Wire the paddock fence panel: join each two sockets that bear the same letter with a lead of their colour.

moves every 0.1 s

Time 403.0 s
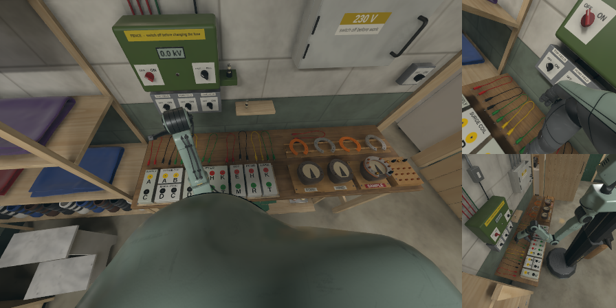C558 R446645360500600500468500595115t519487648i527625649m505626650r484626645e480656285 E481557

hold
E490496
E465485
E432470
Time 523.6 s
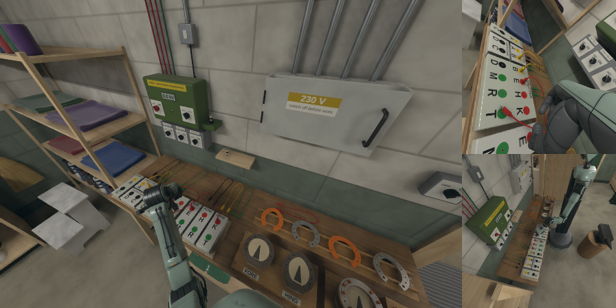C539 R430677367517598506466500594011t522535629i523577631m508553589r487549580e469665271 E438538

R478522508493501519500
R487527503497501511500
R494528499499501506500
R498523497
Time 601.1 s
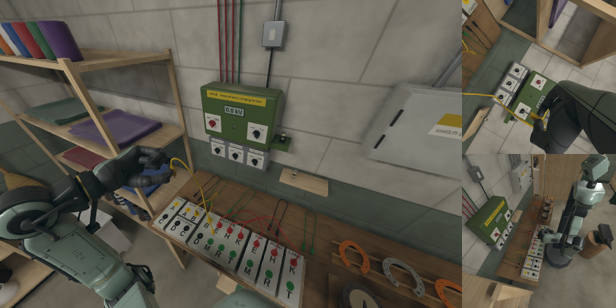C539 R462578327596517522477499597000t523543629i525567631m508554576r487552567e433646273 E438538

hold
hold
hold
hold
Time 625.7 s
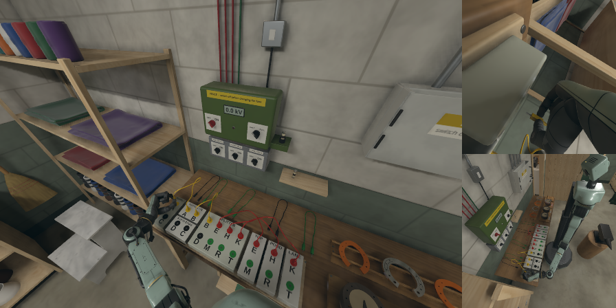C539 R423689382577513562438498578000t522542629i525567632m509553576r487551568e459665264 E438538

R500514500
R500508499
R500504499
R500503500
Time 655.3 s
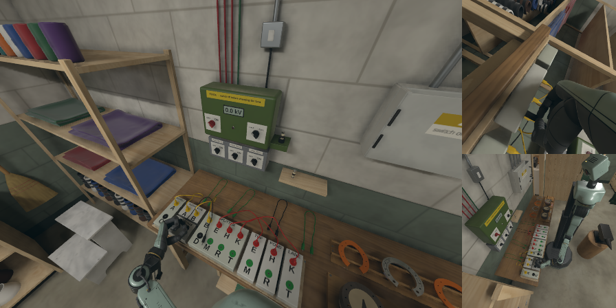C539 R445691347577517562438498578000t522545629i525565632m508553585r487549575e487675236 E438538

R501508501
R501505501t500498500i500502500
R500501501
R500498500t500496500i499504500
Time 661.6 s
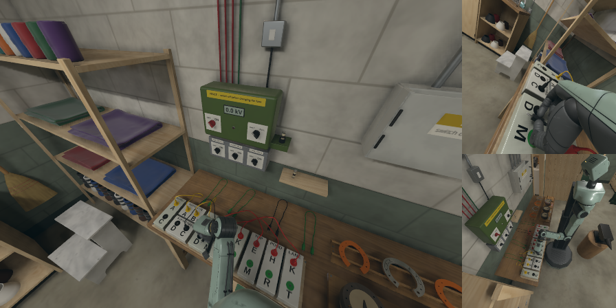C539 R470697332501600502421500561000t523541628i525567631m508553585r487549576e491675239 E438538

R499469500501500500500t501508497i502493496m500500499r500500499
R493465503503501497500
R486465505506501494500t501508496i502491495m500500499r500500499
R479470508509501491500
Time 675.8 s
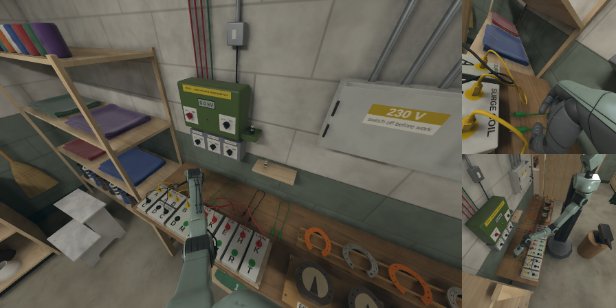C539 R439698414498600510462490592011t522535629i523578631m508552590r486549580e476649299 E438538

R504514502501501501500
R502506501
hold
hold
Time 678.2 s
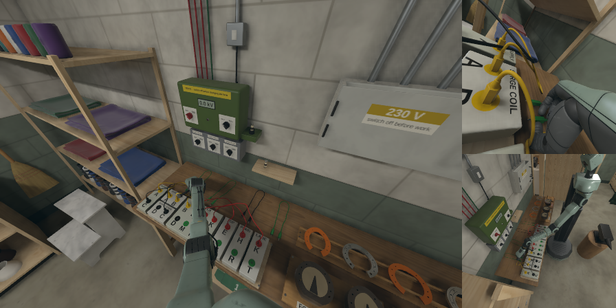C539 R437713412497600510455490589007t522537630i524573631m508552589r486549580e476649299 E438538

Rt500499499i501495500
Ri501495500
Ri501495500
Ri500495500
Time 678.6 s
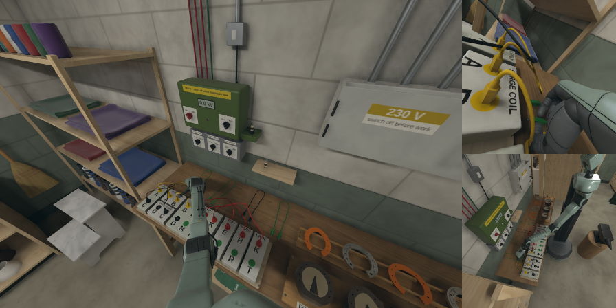C539 R437713412497599510455490589005t522536628i525568631m508552589r486549580e476649299 E438538

Ri500495500
Ri501495499
Rt500506499i501495497r500500499
Rt502517493i503486490m500500497r500500497
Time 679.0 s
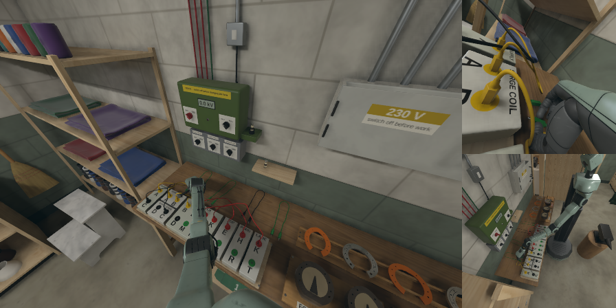C539 R437713412497599510455490589003t522537628i525564631m508552589r486549579e476649299 E438538

Rt503527486i505478483m500500496r500500496
R500502501t504529484i506475480
R500500501i506474480m500500496r500500497
R499495501m500500496r500500497
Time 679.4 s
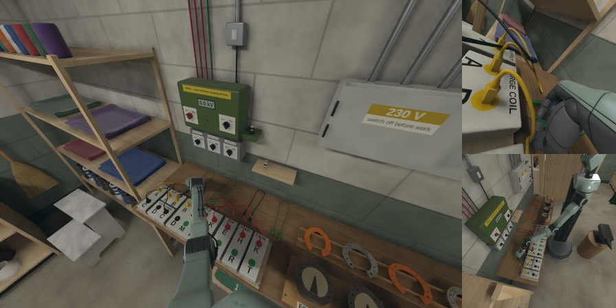C539 R437713412497599510455490589000t523539628i525564632m508552584r486549575e476649299 E438538

R499488502t503529484i506473479m500500496r500500497
R497478506500498499500t504529483i507472477m500500496r500501497
R495468510500496498500t504529483m500500496r500501497
R492459514500492496500
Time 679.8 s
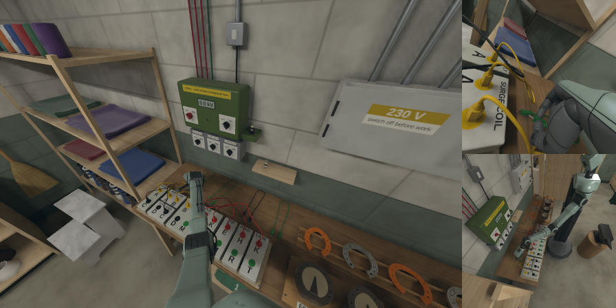C539 R436701415499600510451491586000t522540629i525565633m508553579r486550571e475647301 E438538

R490456516500484493500m500501497r500501497
R487451515501480489500
R486447510503481487500
R486447501507486487500m500501499r500501498
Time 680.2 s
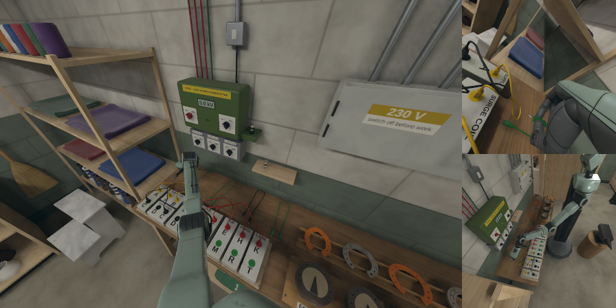C539 R431679421513598515428498569000t522540629i525565633m508554577r486551569e471634311 E438538

R488450493510492488500
R489453488511496489500
R487449485513497488500
R483444482515497486500
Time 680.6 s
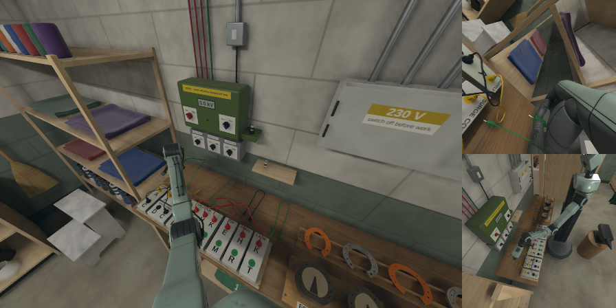C539 R426656416528589535423499563000t522540629i525565633m508554576r486551567e464637307 E438538

R477444479518497484500
R471447475520498483500
R467450473520500483500
R465451473521501483500
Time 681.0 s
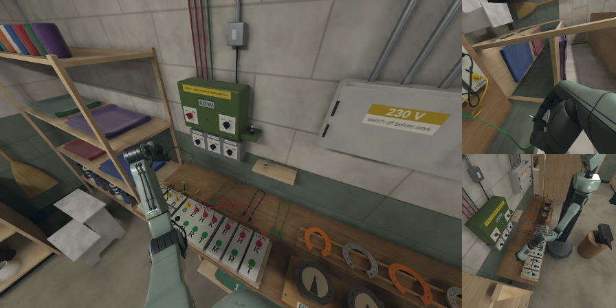C539 R414631406546565560421500561000t522540629i525565633m508554576r486551567e452640299 E438538

R471457477518501485500
R479463483514500489500
R488466491509500493500
R496466497505501496500
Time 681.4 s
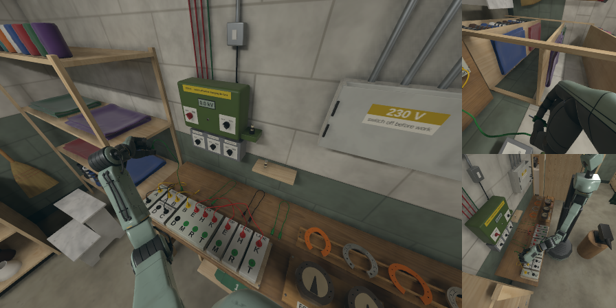C539 R406613401555546570421500562000t522540629i525565633m508554576r486551567e442639293 E438538

R499459497506501495500
R501451495510501492500
R503444490512502490500
R505443486512503490500
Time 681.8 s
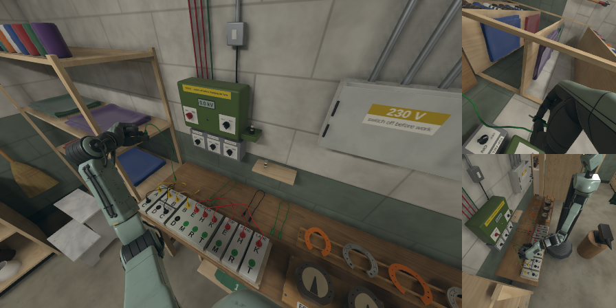C539 R407590397561528574423500564000t522540629i525565633m508554576r486551567e436633294 E438538

R508455482510504492500
R510470479507504494500
R512485475503506497500
R514496470501507499500
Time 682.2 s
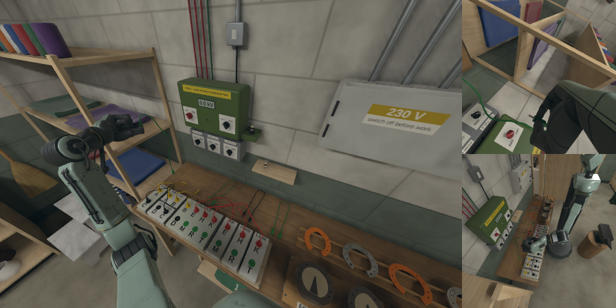C539 R412578387568518571428500569000t522540629i525565633m508554576r486551567e432632291 E438538

R516500466500508499500
R518501462500509500500
R520501460500510500500
R520501459500510500500
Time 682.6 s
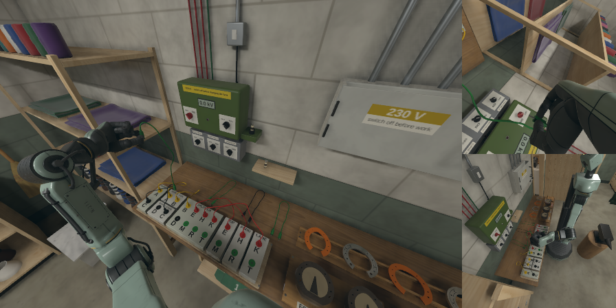C539 R421578370576517562437500577000t522540629i525565633m508554576r486551567e430637284 E438538

R519500460500510500500
R518501461499509500500
R517501465499509500500
R515501469500508500500
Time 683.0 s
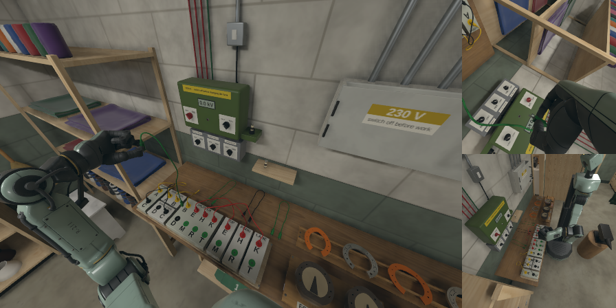C539 R430578353583517553447500584000t522540629i525565633m508554576r486551567e429640277 E438538

R513501474500507500500
R511501478500506500500
R508500483500505500500
R506500487499504500500
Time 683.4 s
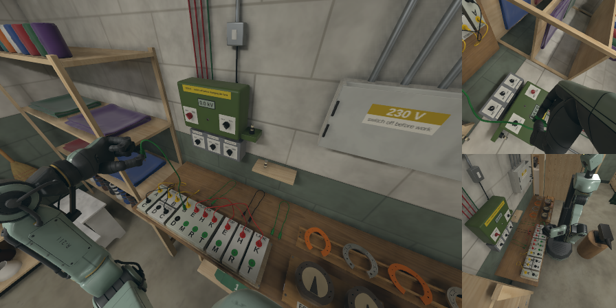C539 R434578343587517547453500588000t522541629i525565633m508554576r486551567e428642273 E438538

R504501491499503500500
R502500495
R501500498
hold
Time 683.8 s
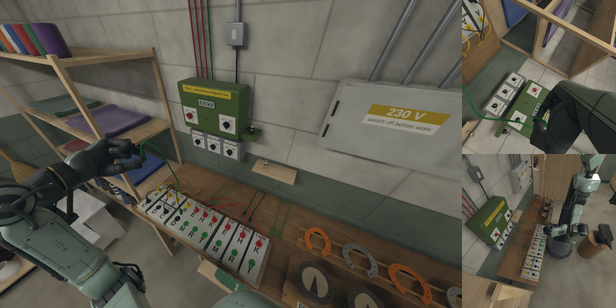C539 R435578341588517545454500589000t522541629i525565633m508554576r486551567e427642272 E438538

hold
hold
hold
hold
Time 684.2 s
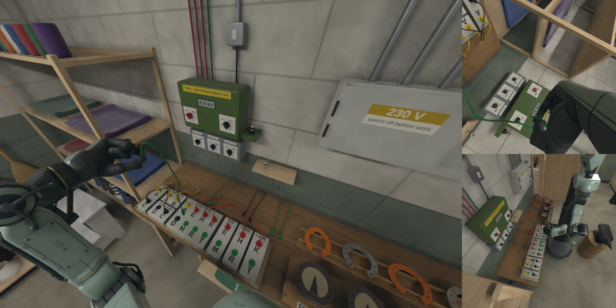C539 R435578341588517545455500589000t522541629i525565633m508554576r486551567e427642272 E438538

hold
hold
hold
hold
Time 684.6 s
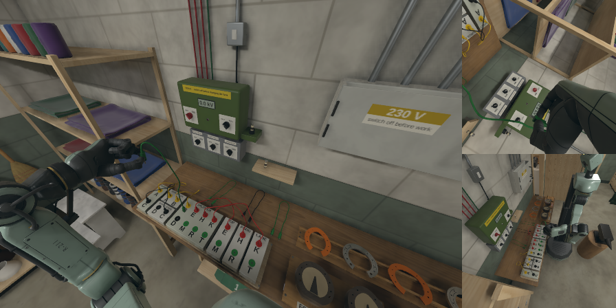C539 R435578341588517545455500589000t522541629i525565633m508554576r486551567e427642272 E438538

hold
hold
hold
hold
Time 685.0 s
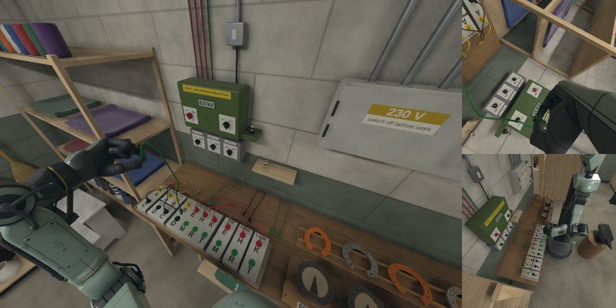C539 R435578341588517545455500589000t522541629i525565633m508554576r486551567e427642272 E438538

hold
hold
hold
hold
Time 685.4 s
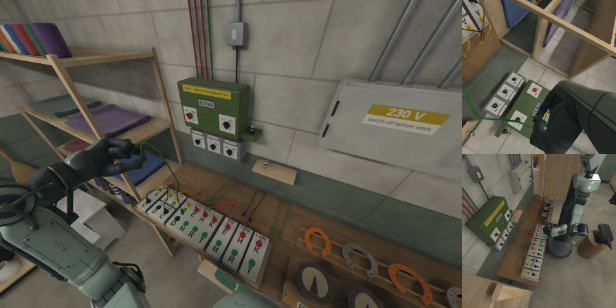C539 R435578341588517545455500589000t522541629i525565633m508554576r486551567e427642272 E438538

hold
hold
hold
hold
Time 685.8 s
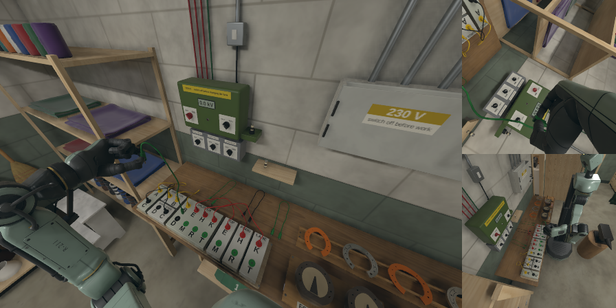C539 R435578341588517545455500589000t522541629i525565633m508554576r486551567e427642272 E438538

hold
hold
hold
hold
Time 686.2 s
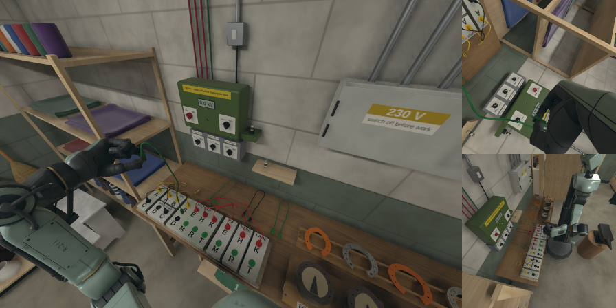C539 R435578341588517545455500589000t522541629i525565633m508554576r486551567e427642272 E438538

hold
hold
hold
R500504499
R499510499
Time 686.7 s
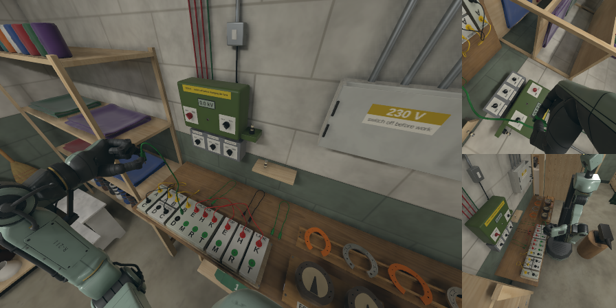C539 R435579341588517545455500589000t522541629i525565633m508554576r486551567e428643271 E438538

R498519498
R497528498
R497536497
R498540498
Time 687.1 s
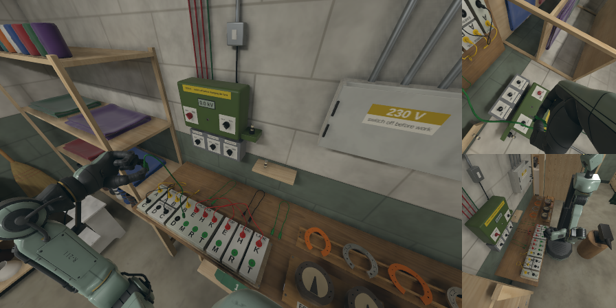C539 R434591340588517545455500589000t522541629i525565633m508554576r486551567e434651266 E438538

R503540501
R508538505
R516535512
R523533517500500500500
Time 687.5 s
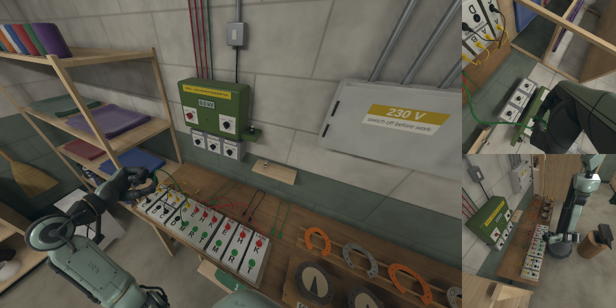C539 R438608343588517545455500589000t522541629i525565633m508554576r486551567e446660261 E438538

R529531521
R531530523
R532530522500500500500
R532530519500501500500
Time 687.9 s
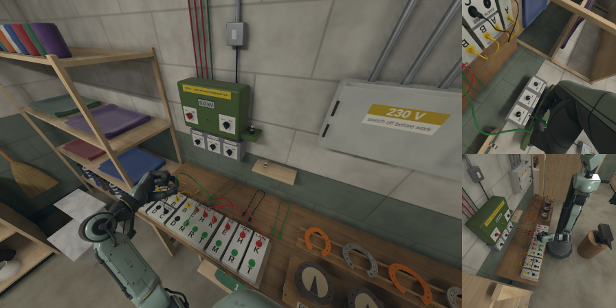C539 R451622352588517544455500589000t522541629i525565633m508554576r486551567e461667259 E438538

R534531513500503500500
R535534507500505500500
R536536501501508499500
R537537495501510499500
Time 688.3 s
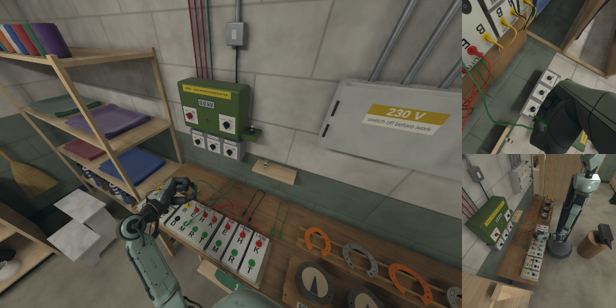C539 R467637356592516536463500593000t522541629i525565633m508554576r486551567e473671253 E438538

R535537490501510499500
R532537486500509499500
R527535480500508499500
R521533474501508499500
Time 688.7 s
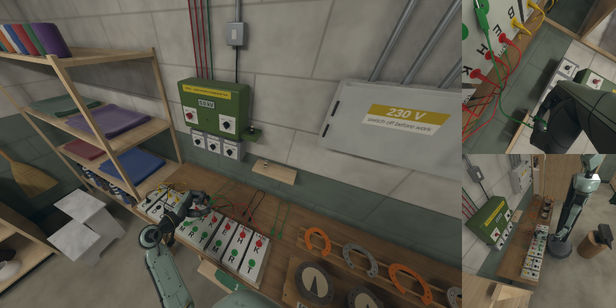C539 R482653349596515523477500597000t522541629i525565633m508554576r486551567e482674244 E438538

R515530468500507500500
R510528465500506500500
R507525467500505499500
R506522472500504500500
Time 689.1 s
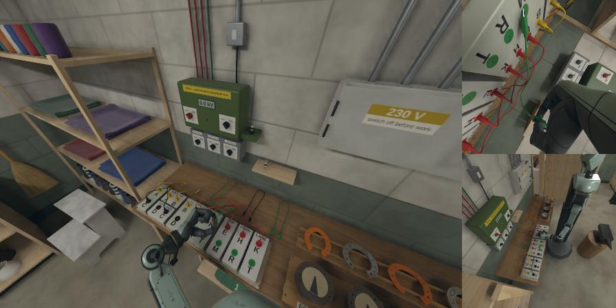C539 R487666334598514515485499599000t522541629i525565633m508554576r486551567e491675233 E438538

R504515480500503500500
R502509488
R501504495
hold
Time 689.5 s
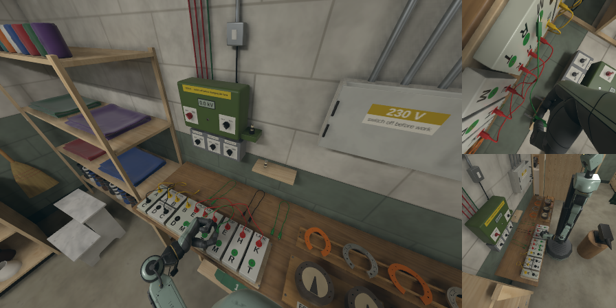C539 R489671328598513513487499599000t522541629i525565633m508554576r486551567e494675229 E438538

hold
hold
hold
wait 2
R500507500
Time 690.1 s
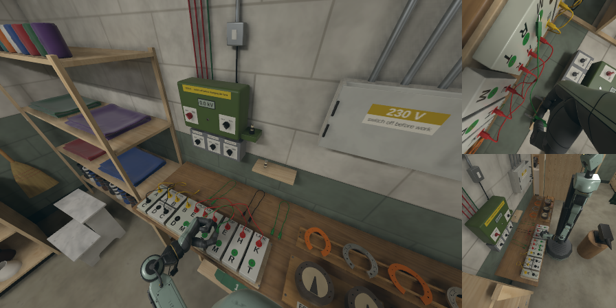C539 R489671328598514512488499599000t522541629i525565633m508554576r486551567e494675229 E438538

R500516500501501500500
R500527500502501499500
R499536501502500498500
R499538501502500499500
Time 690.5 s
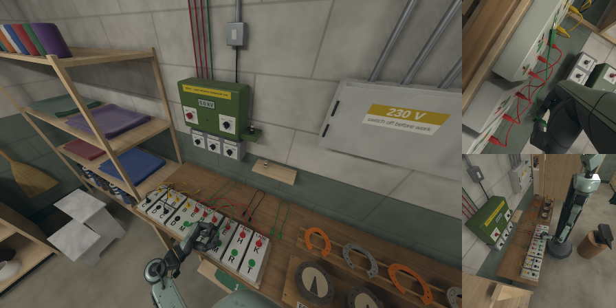C539 R489682328599511512489497599000t522541629i525565633m508554576r486551567e494675228 E438538

R500535500502500499500
R500526500
R500516500
R500508500
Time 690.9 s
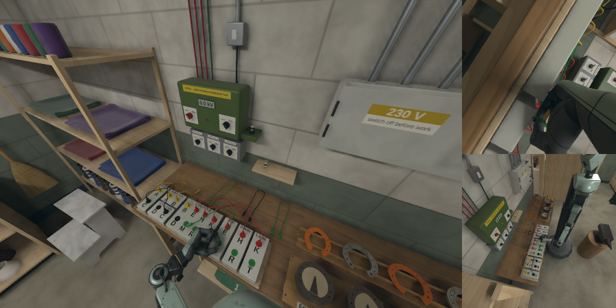C539 R488694328599510512489495599000t522541629i525565633m508554576r486551567e494675229 E438538

R500505500
hold
hold
R500503500
